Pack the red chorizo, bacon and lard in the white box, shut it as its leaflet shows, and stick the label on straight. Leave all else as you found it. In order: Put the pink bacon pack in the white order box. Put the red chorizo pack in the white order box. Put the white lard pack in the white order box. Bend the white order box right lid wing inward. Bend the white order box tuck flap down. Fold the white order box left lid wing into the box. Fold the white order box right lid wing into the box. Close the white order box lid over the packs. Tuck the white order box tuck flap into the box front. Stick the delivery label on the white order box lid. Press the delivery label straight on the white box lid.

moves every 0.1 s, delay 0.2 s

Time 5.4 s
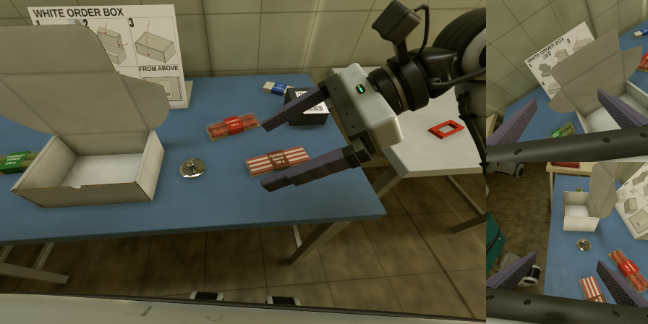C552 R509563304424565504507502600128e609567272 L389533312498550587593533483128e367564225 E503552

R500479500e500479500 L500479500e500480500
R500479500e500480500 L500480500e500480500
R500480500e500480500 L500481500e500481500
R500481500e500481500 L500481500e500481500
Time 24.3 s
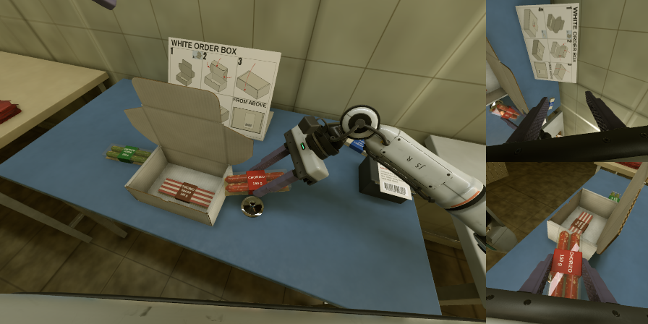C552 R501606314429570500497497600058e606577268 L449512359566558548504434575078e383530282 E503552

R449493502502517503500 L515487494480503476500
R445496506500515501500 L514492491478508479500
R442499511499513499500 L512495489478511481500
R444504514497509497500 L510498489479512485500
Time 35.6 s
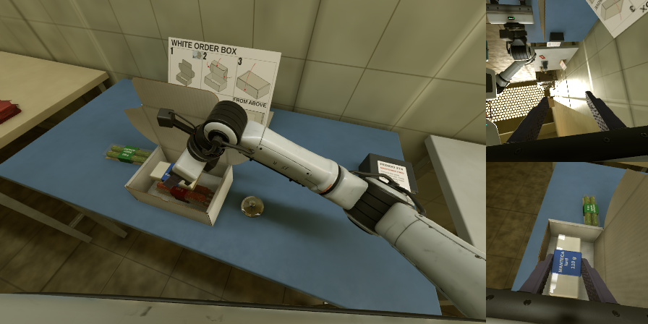C552 R453606322442579519531500595058e558579286 L460505350596529495506499600078e397531293 E503552

hold
hold
hold
R501507500
R501516500
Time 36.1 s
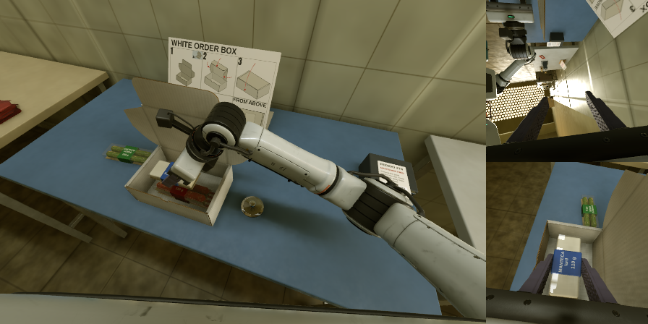C552 R453607322442579520532500595058e558580286 L460505350596529495506499600078e397531293 E503552

R502523500
R502526500
R501522500
R501515499500500500518
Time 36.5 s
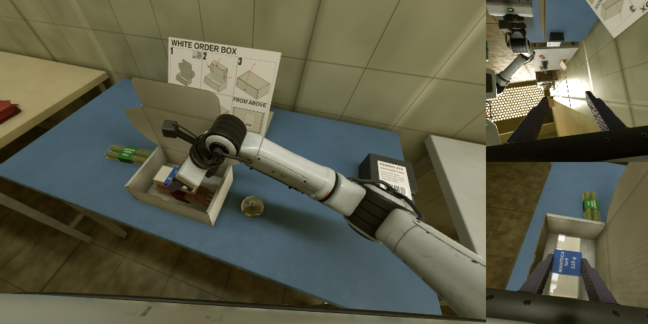C552 R453616322442579520532500595058e560583283 L460505350596529495506499600078e397531293 E503552

R501508500
hold
hold
hold
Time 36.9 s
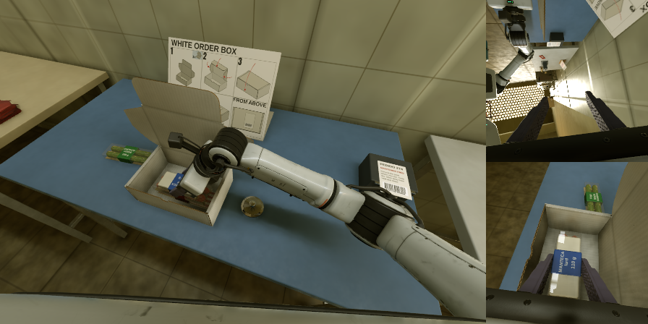C552 R453620323442579520532500595068e560585282 L460505350596529495506499600078e397531293 E503552

hold
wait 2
R504490498
R508478497
R510463497
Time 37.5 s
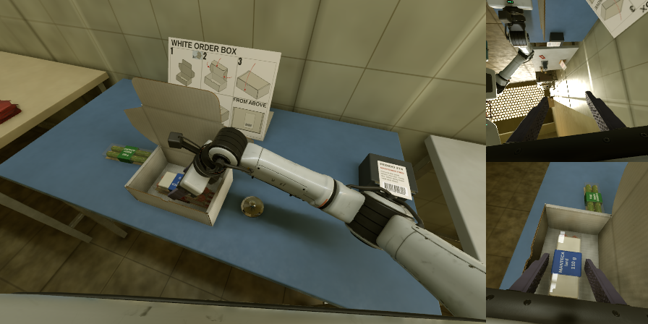C552 R454618322442579520532500595076e561584282 L460505350596529495506499600078e397531293 E503552

R513455496501500500503e506488509
R527466490505500500500
R543482483507499500500
R553490482504497500500
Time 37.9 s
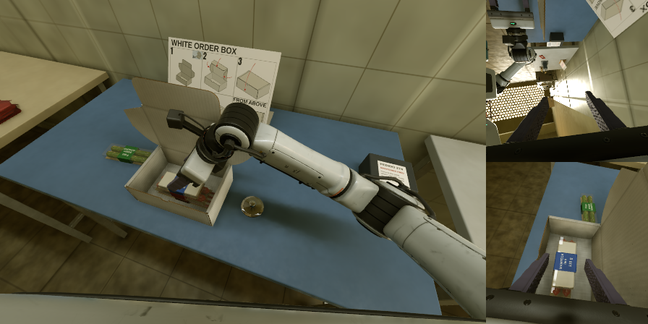C552 R462602319442578523532496595076e567581284 L460505350596529495506499600078e397531293 E503552

R556492483500494500500
R557492484497493500500
R557492487495494501500
R557490496496497501500
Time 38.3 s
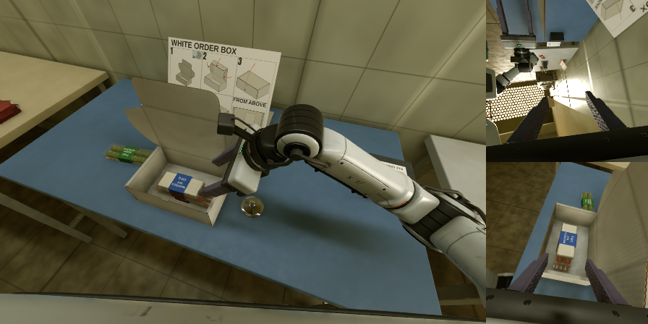C552 R485598312440577521525494597079e590580277 L460505350596529495506499600078e397531293 E503552

R557488506497501502500
R554488518497506503500
R551488528499509504500
R545488534500512504500
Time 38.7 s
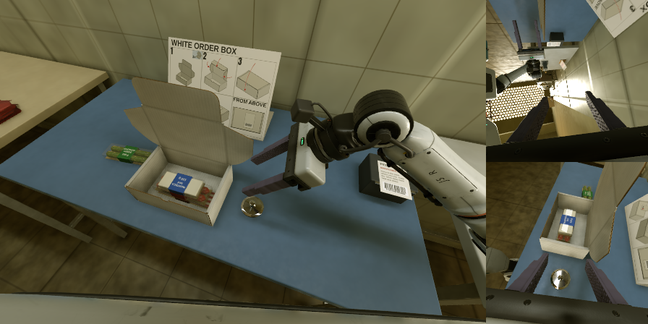C552 R510592314437576519527499596079e609575266 L460505350596529495506499600078e397531293 E503552

R539489535501513504500
R529492529501511503500
R519494521501508502500
R509497512501505501500
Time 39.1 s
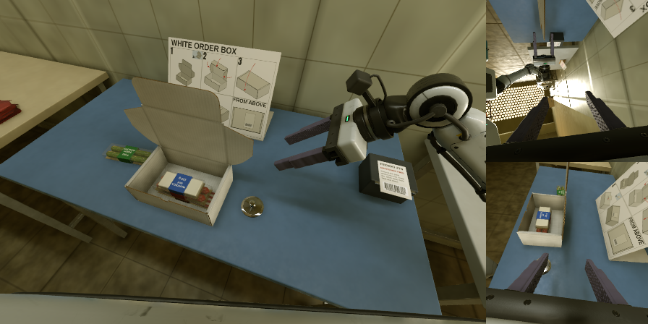C552 R527588328437571530543501590079e617571259 L460505350596529495506499600078e397531293 E503552

hold
hold
hold
B500500498
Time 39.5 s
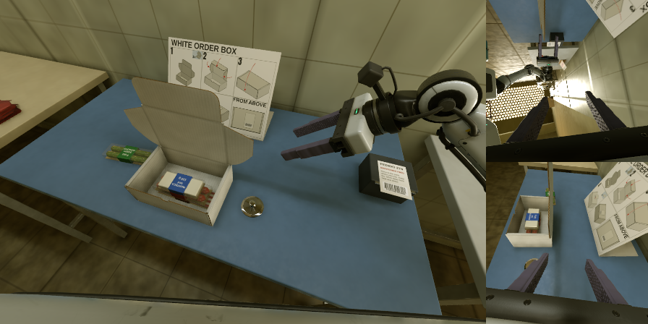C552 R529587331437571533547500588079e618571259 L460505350596529495506499600078e397531293 E503552

B499500493
B498500486
B497500479
R501500500 L501500500 B496500472
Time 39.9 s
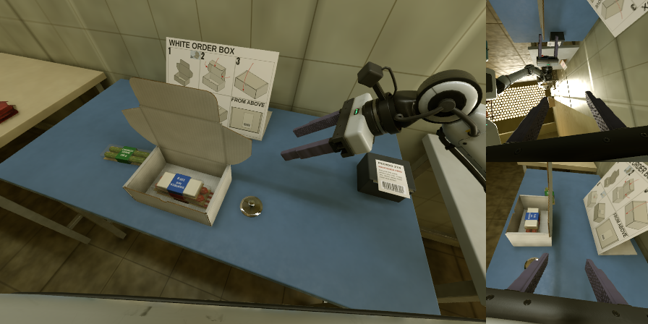C552 R529587331438571533547500588079e618571259 L460505350596529495506499600078e397531293 E503552

R501500500 B495500466
L501500500 B494500459
B493500452
B492501447
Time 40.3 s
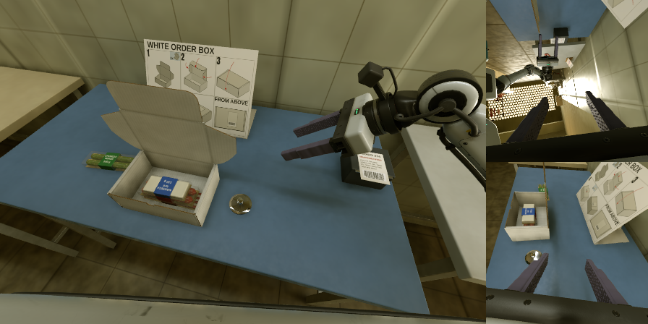C552 R529587331438571533547500588079e618571258 L460505350596529495506499600078e397531293 E503552

R501500499 L501500500 B492501442
B491501436
B491500432
B490500428
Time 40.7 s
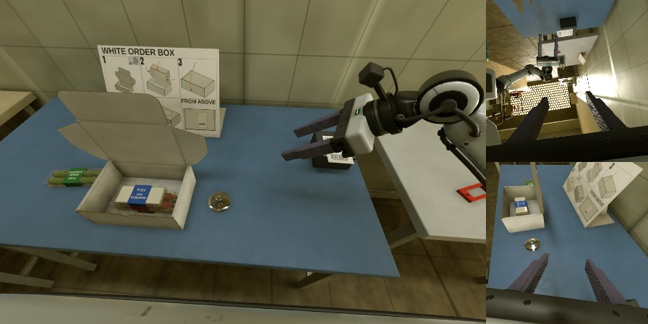C552 R530587331438571533547500588079e618571258 L460505350596529495506499600078e397531293 E503552

B490501425
B489501422
R500500500 L500499500500500500500 B489501420
B488501418
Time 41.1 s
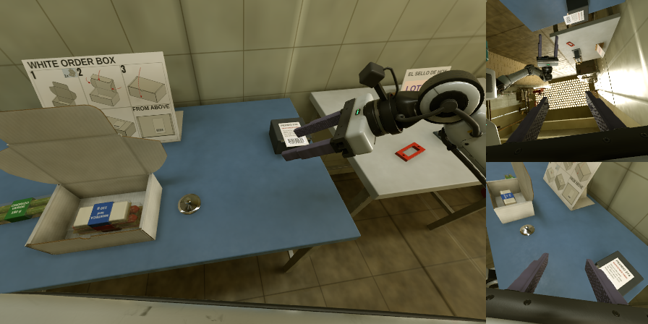C552 R530587331437571533547500588079e618571258 L460505350596529495506499600078e397530293 E503552

L501500500 B488501417
B488501417
B489501417
B489501418
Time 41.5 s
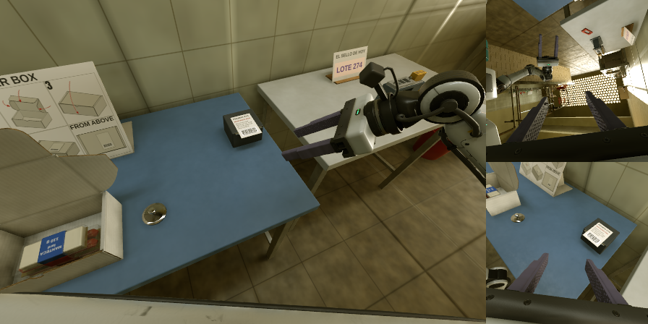C552 R530587331437571533547500588079e618571258 L460505350596529494506499600078e397530294 E503552

B489501420
B489500422
B490500425
B490501429
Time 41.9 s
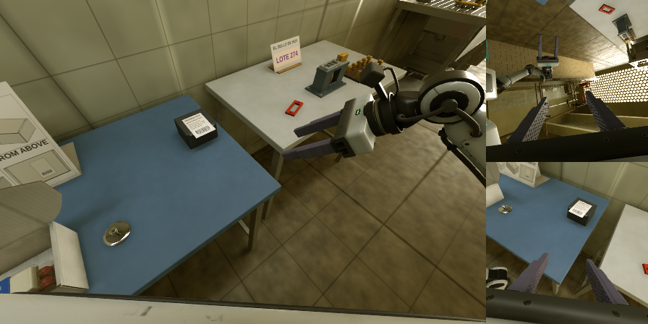C552 R530587331437571533547500588079e618571258 L460505350596529494506499600078e397530294 E503552

B490501432
B491501436
B492500442
L499500500 B493500447
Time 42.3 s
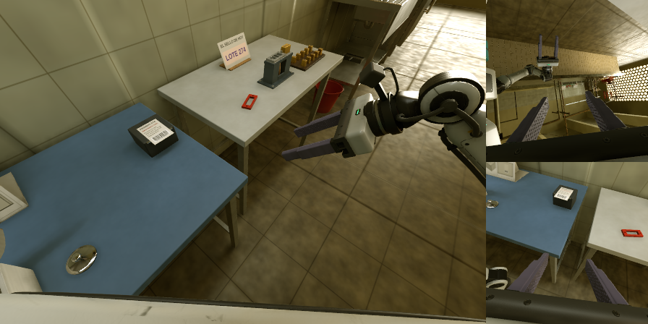C552 R530587331437570533547500588079e618571258 L460505350596529494506499600078e397530294 E503552

R499500500 B493500453
B494500459
B495500466
B496500472
